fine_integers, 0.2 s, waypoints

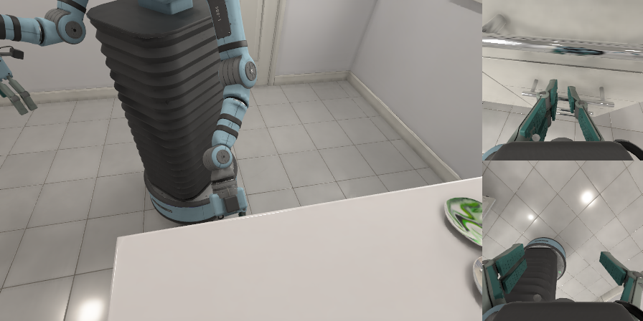R 455 -212 811, 0 0 -100, 0 -100 0, 120. L 398 555 664, 46 61 -64, 80 -60 0, 18. Camera 631 682 1270, -59 -35 -73, -54 84 4
45451,-21163,81073,31411,-1,-20,11996,39756,55512,66392,-22825,-11336,-10611,1825

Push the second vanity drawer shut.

45428,-21174,81097,31412,-1,2,11999,36961,52808,67631,-23209,-11325,-10257,4231
